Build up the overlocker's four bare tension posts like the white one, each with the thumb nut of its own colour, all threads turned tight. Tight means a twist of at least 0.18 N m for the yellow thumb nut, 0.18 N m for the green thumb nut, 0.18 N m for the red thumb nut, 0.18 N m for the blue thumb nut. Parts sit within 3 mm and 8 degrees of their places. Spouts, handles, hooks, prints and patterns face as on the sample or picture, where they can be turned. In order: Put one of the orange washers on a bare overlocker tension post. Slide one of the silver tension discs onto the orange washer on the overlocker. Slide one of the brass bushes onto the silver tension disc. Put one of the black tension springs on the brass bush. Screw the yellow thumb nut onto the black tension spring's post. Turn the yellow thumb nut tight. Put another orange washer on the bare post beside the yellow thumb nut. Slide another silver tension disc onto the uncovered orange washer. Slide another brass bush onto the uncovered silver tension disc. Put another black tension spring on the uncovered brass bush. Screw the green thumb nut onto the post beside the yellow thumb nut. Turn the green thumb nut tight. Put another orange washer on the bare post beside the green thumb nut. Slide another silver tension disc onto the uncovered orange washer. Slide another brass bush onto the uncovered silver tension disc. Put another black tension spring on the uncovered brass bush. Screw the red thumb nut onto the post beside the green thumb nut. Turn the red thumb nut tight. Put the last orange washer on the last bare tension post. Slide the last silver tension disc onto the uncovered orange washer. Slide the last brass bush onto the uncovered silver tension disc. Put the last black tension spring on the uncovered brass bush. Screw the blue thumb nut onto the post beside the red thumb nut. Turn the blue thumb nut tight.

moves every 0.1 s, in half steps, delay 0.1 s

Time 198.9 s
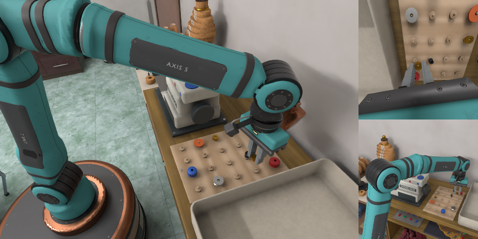C542 R542615345500600500453500589018

R445390577500510500500
R443394582500510500500
R439398586500510500500
R436404589500508500500
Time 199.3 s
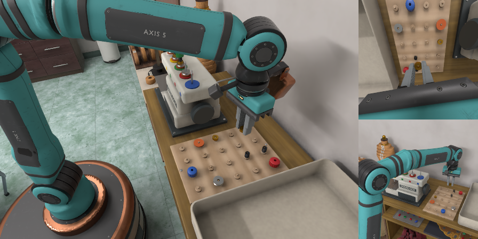C542 R534598357500600500458500591018

R433408592500510500500
R432414595500510500500
R430420600501510502500
R427428603503508501500
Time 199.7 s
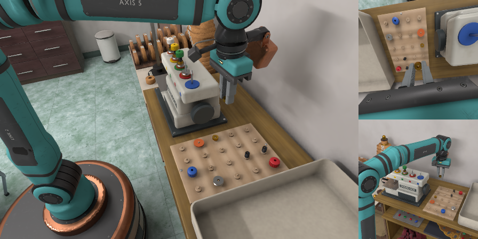C542 R524583372500600499463501593018

R425436606503508501500
R422444609502510499500
R421456611500510500500
R422474609500508500500
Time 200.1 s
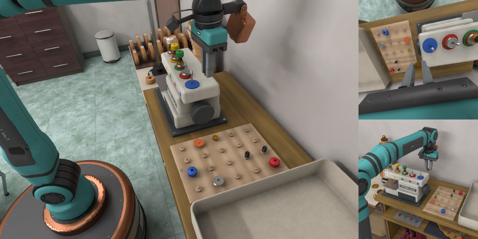C542 R512573389500600500468500595018

R428492600500506500500
R445508577
R463516552
R480516526
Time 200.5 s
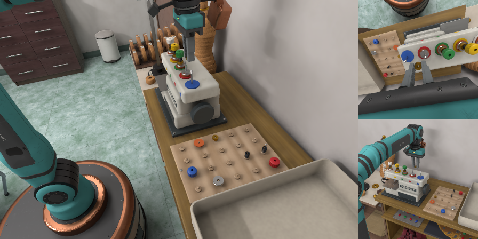C542 R502572404500600499471501596018

hold
hold
hold
hold
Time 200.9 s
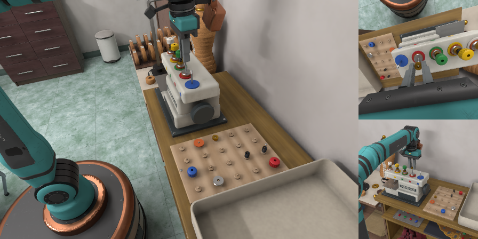C542 R500574407500600500471500596018

R498500501
R497504499
R497508499
R497510499
R498516501
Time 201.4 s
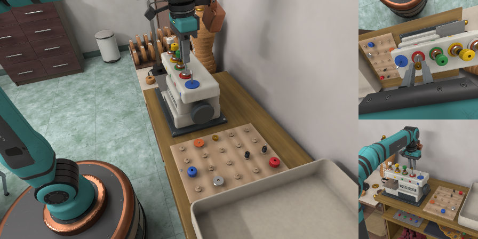C542 R500575406500600500471500596018

R498522501
R497532499
R497536499
R497532499
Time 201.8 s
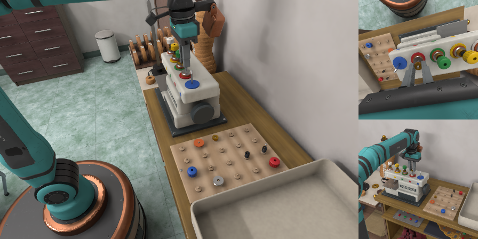C542 R500580407500600500471501596018

R497524499
R498516501
R498506501500500500510
R498502501500500500509
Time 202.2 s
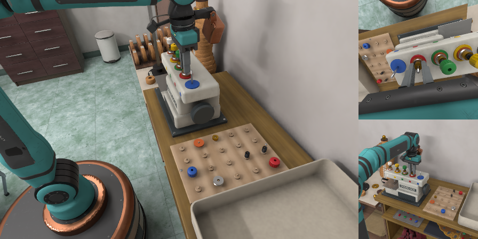C542 R500584407500600500471500596026

hold
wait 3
R497484499
R499468498
R501446496
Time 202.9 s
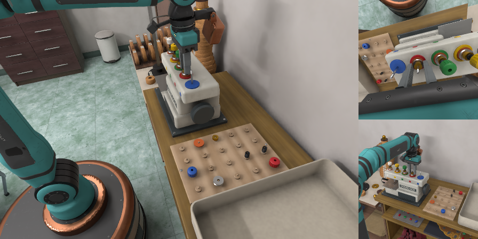C542 R500583407500600499471500596027

R505432490
R521438469
R542456445500500500496
R562484418
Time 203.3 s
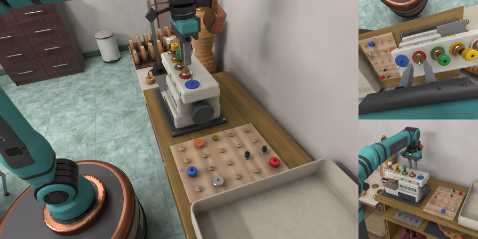C542 R502574404500600500471500596025

R575508401
R578528393
R578542393
R577556396
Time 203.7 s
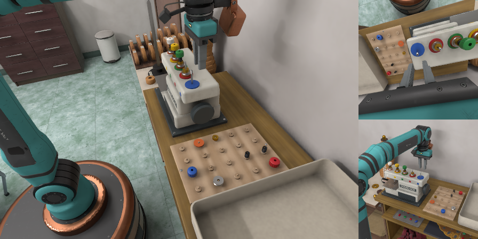C542 R514575389500600500471500596023

R574566399
R571576402
R569584407
R564592413
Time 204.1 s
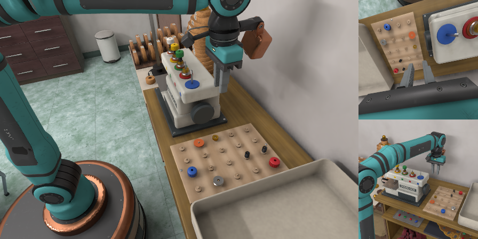C542 R526586373500600500471500596023

R560600419
R554606425
R548612434
R540612445
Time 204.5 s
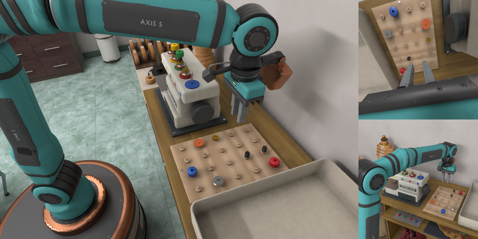C542 R536603360500600500471500596023

R531610457
R520590472
R509564484
R502536493
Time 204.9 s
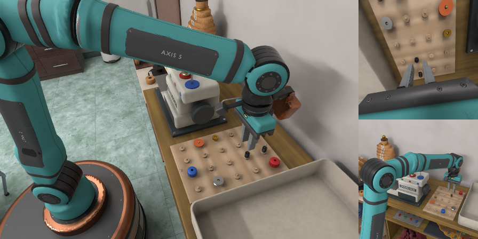C542 R542620353500600500471500596023

R499516498
hold
hold
hold
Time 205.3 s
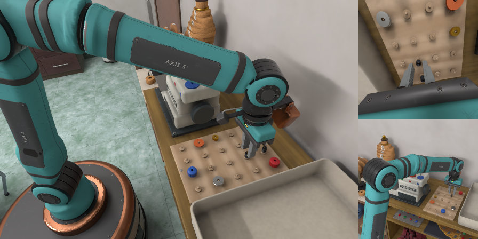C542 R542623352500600500471500596023

hold
R498500501
R498506501
R498514501
R496520501
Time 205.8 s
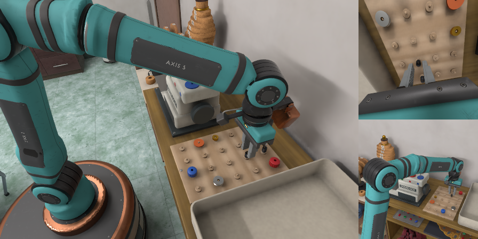C542 R542624352500600500471500596023

R496520501
R498516501
R498508501
hold
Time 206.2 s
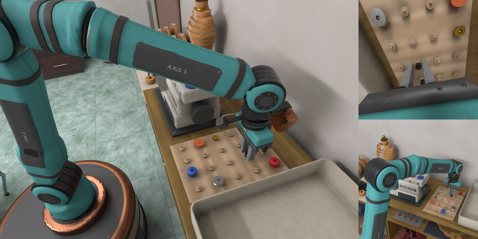C542 R542628352500600500471500596023

hold
R498498501500500500477
hold
hold
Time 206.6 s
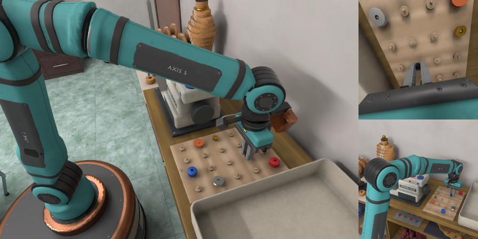C542 R542628352500600500471500596012

hold
R498496501
R498484501
R497466503
R490436512502496499500
R479410525502490499500
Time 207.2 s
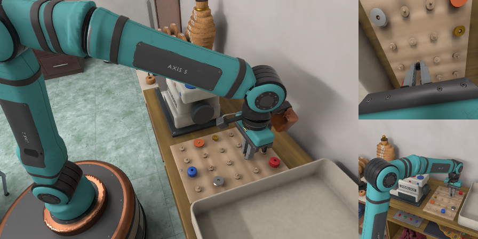C542 R542625353500600500471500596012

R466390540500480500500
R456382554500470500500
R449380565500466500500
R444384569500464500500
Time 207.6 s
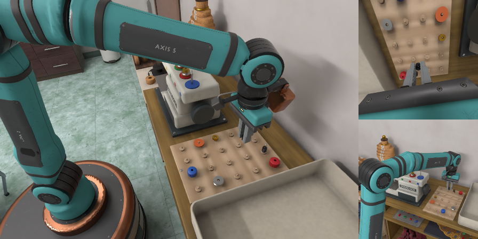C542 R537608359500600500460500592012

R440386575500462500500
R437392578500462500500
R434398583500462500500
R431402586501462502500
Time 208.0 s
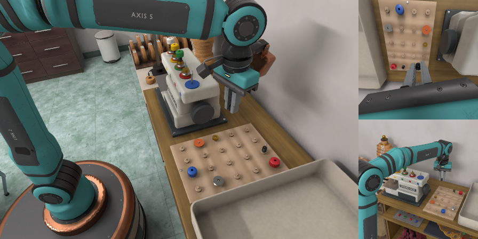C542 R528591371500600499442501581012

R427410592501462502500
R424416596503462501500
R420428601502464499500
R417440605502464499500
